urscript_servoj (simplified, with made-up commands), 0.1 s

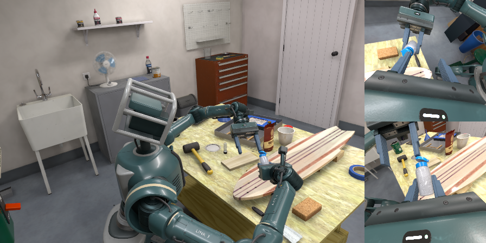R joints 84 43 -74 93 -42 51 -54, 495 -18 211, 0 94 -34, 100 0 -1, 32. L joints 99 45 -76 100 -50 62 -36, 449 36 259, 0 -82 -57, -100 0 0, 72. Torso joints 263. Base. Camera 138 -838 794, 4 92 -39, 99 -8 -8
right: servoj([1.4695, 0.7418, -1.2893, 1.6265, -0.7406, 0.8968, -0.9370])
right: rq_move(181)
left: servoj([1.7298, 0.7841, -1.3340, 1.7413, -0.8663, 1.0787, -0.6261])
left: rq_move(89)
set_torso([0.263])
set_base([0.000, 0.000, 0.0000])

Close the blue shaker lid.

right: rq_move(200)
left: servoj([1.7236, 0.7772, -1.3391, 1.7545, -0.8762, 1.0616, -0.6167])
